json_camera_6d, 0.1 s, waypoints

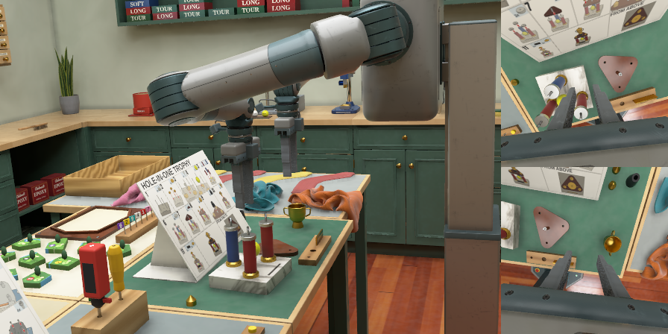R 120 10 1886, 6 97 22, 33 -22 92, 52. L -16 93 1677, 6 98 21, 49 -22 84, 36. Base. Camera 642, -6 -97 -22
{"right": {"position": [0.120, 0.010, 1.886], "rotation": [-0.942, -0.017, 0.336, 0.331, -0.222, 0.917], "gripper": 0.052}, "left": {"position": [-0.016, 0.093, 1.677], "rotation": [-0.868, -0.051, 0.494, 0.492, -0.216, 0.843], "gripper": 0.036}, "base": [0.000, 0.000, 0.000]}

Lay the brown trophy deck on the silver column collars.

{"right": {"position": [0.152, 0.020, 1.970], "rotation": [-0.942, -0.015, 0.336, 0.330, -0.228, 0.916], "gripper": 0.052}, "left": {"position": [0.047, 0.120, 1.765], "rotation": [-0.866, -0.057, 0.496, 0.495, -0.223, 0.840], "gripper": 0.036}, "base": [0.000, 0.000, 0.000]}
